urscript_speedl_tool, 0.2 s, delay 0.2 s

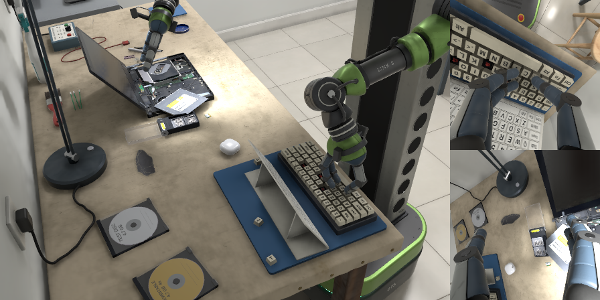R -265 602 1117, -42 83 -38, -18 33 93, 126, tips 0 -75 146, 12 74 147, -12 74 147. L 221 764 756, -1 100 1, 69 1 -72, 20, tips 0 19 145, 12 -18 146, -12 -18 146. Base. Camera 824, -5 64 76, 100 7 0

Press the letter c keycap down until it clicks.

speedl(in_tool([-0.001, 0.000, -0.002, 0.00, 0.00, 0.00]), a=5) # right
rq_move(0) # right
set_thumb([0.000, 0.000, 0.000]) # right
set_index([0.000, 0.000, 0.000]) # right
set_middle([0.000, 0.000, 0.000]) # right
speedl(in_tool([0.006, -0.017, 0.003, 0.34, -0.01, 0.00]), a=5) # left
rq_move(215) # left
set_thumb([0.000, 0.000, 0.000]) # left
set_index([0.000, 0.000, 0.000]) # left
set_middle([0.000, 0.000, 0.000]) # left
set_base([0.000, 0.000, 0.00])
